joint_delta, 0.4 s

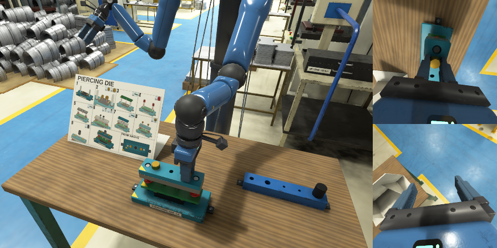R joints 59 9 132 32 -103 152, 403 -530 353, 70 -16 -69, -23 -97 0, 94. L joints 12 30 72 0 -102 -82, 600 324 149, 0 0 -100, 94 34 0, 25. Torso joints 832. Base. Camera 960 608 650, -63 -52 -57, -65 76 3

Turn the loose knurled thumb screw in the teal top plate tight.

R500500501500500500500 L501500498500502041475 B500500500
